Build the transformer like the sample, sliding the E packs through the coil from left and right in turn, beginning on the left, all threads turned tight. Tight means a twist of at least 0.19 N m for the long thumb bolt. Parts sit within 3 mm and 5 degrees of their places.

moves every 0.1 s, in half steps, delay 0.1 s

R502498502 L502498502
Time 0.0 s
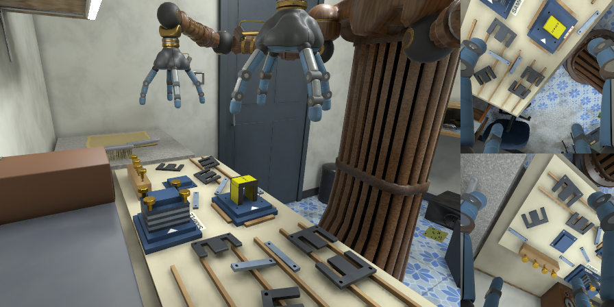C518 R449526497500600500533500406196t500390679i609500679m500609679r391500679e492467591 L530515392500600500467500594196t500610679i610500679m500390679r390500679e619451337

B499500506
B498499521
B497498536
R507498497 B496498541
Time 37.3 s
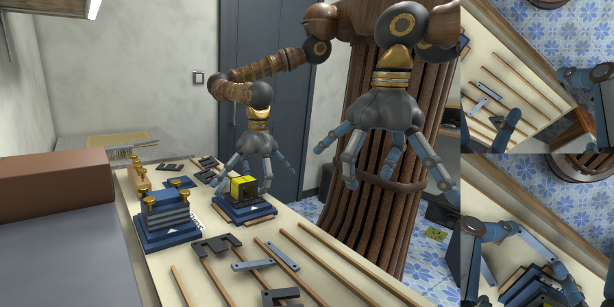C518 R523586448500600500539500408082t500450679i646500658m500551679r355500659e490514547 L576550376500600500587500549088t500554679i646500657m500446679r354500658e672476337

Rt500508500m500492500
Rt500503499i498500502m500493498r500500499
Rt500508496i493500506m500486495r504500503
Rt500512495m500481493r507500506
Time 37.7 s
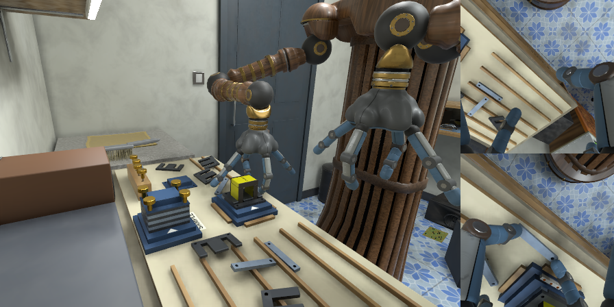C518 R523586448500600499539499408075t500454679i644500660m500548679r359500662e490514547 L576550376500600500587500549088t500554679i646500657m500446679r354500658e672476337

Ri492500506r507500505
Rt500512496i492500506r506500504
Ri492500506r505500504
Ri492500505r508500505
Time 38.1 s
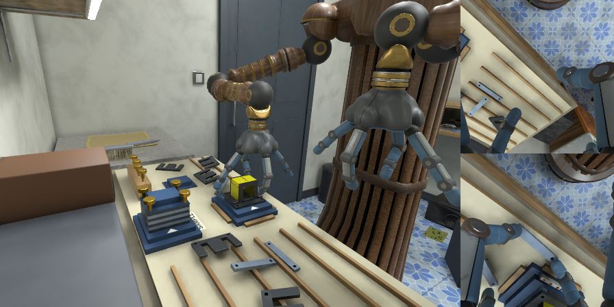C518 R523586448500600499539499408075t500454679i634500667m500548679r368500669e490514548 L576550376500600500587500549088t500554679i646500657m500446679r354500658e672476337

Ri492500505
R501500504i492500505
R501498504i492500505r505500503
R501496504
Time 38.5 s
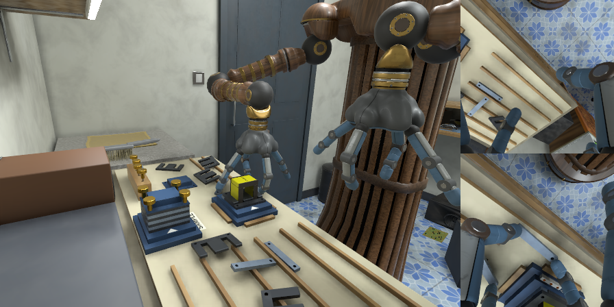C518 R524586448500600499539499408075t500454679i624500674m500548679r375500673e490514548 L576550376500600500587500549088t500554679i646500657m500446679r354500658e672476337

R502492502
R502488502
R502482502500502500500
R502474500500504500500
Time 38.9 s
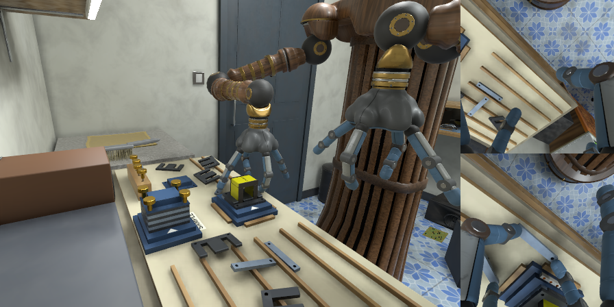C518 R524583449500600500538500407075t500454679i621500675m500548679r378500675e490513548 L576550376500600500587500549088t500554679i646500657m500446679r354500658e672476337

R507460493500512500500e495482483
R522438480500536500500e497480463
R535418466500562500500e501484443 L502498502
R536412452500578500500e506486428
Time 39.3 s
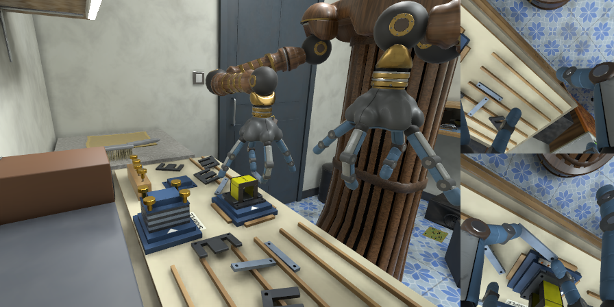C518 R528571444500600499512499401075t500454679i621500675m500548679r378500675e489509540 L576550376500600500587500549088t500554679i646500657m500446679r354500658e672476337

R530414441500584500500e508480418
R504430425500588498500e512480415
R477452410500590498500e516480418
R453476403500584500500e510454427
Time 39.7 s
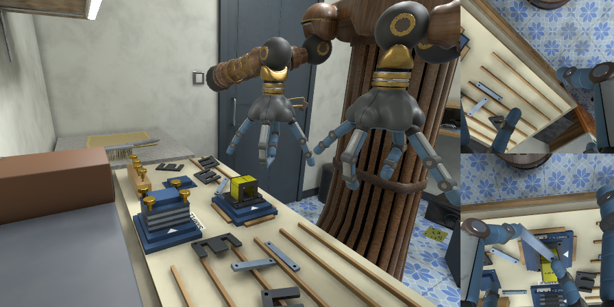C518 R529556427500600501447501415075t500454679i621500675m500548679r378500675e492505522 L576550376500600500587500549088t500554679i646500657m500446679r354500658e672476337

R443494404498576502500e514458429
R446524418498562502500e519492445
R458556441498544502500e522520459
R475572469498524502500e518534483
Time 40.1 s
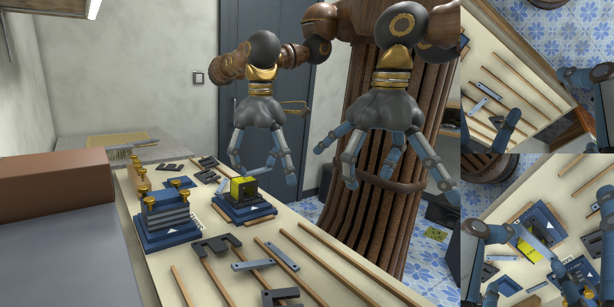C518 R518561409501600502414502449075t500454679i621500675m500548679r378500675e496501509 L576550376500600500587500549088t500554679i646500657m500446679r354500658e672476337

R491572492e512538500
R499560504e507532507
R501542506e505522505
R499520504e504512503
